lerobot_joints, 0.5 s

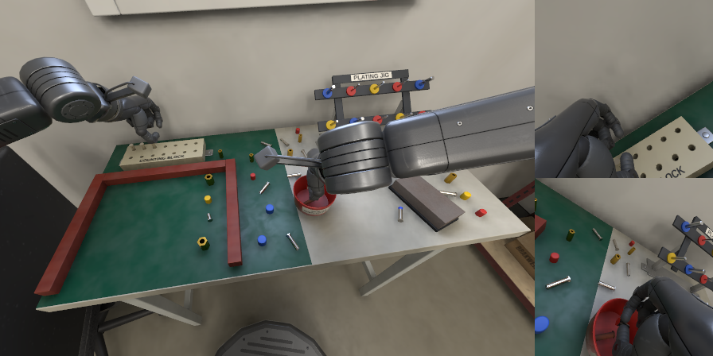R joints 128 26 -111 126 69 -75 105, 442 -46 43, 0 0 -100, 100 -1 0, 0, tips 17 36 106, 19 54 108, 7 45 63, -10 42 56, -22 42 51. L joints 123 71 -108 110 67 -60 61, 557 345 77, 14 -11 -98, -97 -22 -11, 11, tips 17 -28 106, 18 -66 108, 6 -43 74, -10 -40 66, -21 -39 60. Torso joints 179. Base. Camera 161 12 405, 64 9 -76, 12 -99 -2
{"right_j1.pos": 128.2, "right_j2.pos": 25.9, "right_j3.pos": -110.7, "right_j4.pos": 126.0, "right_j5.pos": 68.8, "right_j6.pos": -75.4, "right_j7.pos": 104.6, "right_grip.pos": 0, "right_thumb_x.pos": 17.3, "right_thumb_y.pos": 35.6, "right_thumb_z.pos": 106.0, "right_index_x.pos": 19.5, "right_index_y.pos": 53.7, "right_index_z.pos": 107.9, "right_middle_x.pos": 6.9, "right_middle_y.pos": 44.8, "right_middle_z.pos": 62.6, "right_ring_x.pos": -9.9, "right_ring_y.pos": 42.4, "right_ring_z.pos": 56.0, "right_little_x.pos": -21.7, "right_little_y.pos": 41.7, "right_little_z.pos": 51.2, "left_j1.pos": 123.4, "left_j2.pos": 71.2, "left_j3.pos": -107.6, "left_j4.pos": 110.2, "left_j5.pos": 66.5, "left_j6.pos": -60.4, "left_j7.pos": 61.0, "left_grip.pos": 12, "left_thumb_x.pos": 17.5, "left_thumb_y.pos": -28.2, "left_thumb_z.pos": 106.1, "left_index_x.pos": 17.8, "left_index_y.pos": -65.9, "left_index_z.pos": 107.7, "left_middle_x.pos": 6.2, "left_middle_y.pos": -43.2, "left_middle_z.pos": 74.3, "left_ring_x.pos": -10.3, "left_ring_y.pos": -40.4, "left_ring_z.pos": 65.5, "left_little_x.pos": -21.4, "left_little_y.pos": -38.9, "left_little_z.pos": 59.8, "t1.pos": 178.7, "forward.pos": 0.0, "left.pos": 0.0, "turn_left.pos": 0.0}

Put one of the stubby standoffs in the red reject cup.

{"right_j1.pos": 128.2, "right_j2.pos": 26.0, "right_j3.pos": -110.8, "right_j4.pos": 126.0, "right_j5.pos": 68.7, "right_j6.pos": -75.1, "right_j7.pos": 104.1, "right_grip.pos": 9, "right_thumb_x.pos": 17.2, "right_thumb_y.pos": 30.2, "right_thumb_z.pos": 107.5, "right_index_x.pos": 19.0, "right_index_y.pos": 62.4, "right_index_z.pos": 108.0, "right_middle_x.pos": 6.9, "right_middle_y.pos": 44.3, "right_middle_z.pos": 66.6, "right_ring_x.pos": -9.9, "right_ring_y.pos": 40.4, "right_ring_z.pos": 58.0, "right_little_x.pos": -21.7, "right_little_y.pos": 40.2, "right_little_z.pos": 53.7, "left_j1.pos": 123.4, "left_j2.pos": 64.5, "left_j3.pos": -103.6, "left_j4.pos": 114.7, "left_j5.pos": 75.8, "left_j6.pos": -50.3, "left_j7.pos": 74.1, "left_grip.pos": 12, "left_thumb_x.pos": 17.5, "left_thumb_y.pos": -28.0, "left_thumb_z.pos": 106.1, "left_index_x.pos": 17.8, "left_index_y.pos": -66.0, "left_index_z.pos": 107.7, "left_middle_x.pos": 6.2, "left_middle_y.pos": -43.3, "left_middle_z.pos": 74.5, "left_ring_x.pos": -10.4, "left_ring_y.pos": -40.4, "left_ring_z.pos": 65.7, "left_little_x.pos": -21.1, "left_little_y.pos": -38.9, "left_little_z.pos": 59.8, "t1.pos": 178.7, "forward.pos": 0.0, "left.pos": 0.1, "turn_left.pos": 0.0}
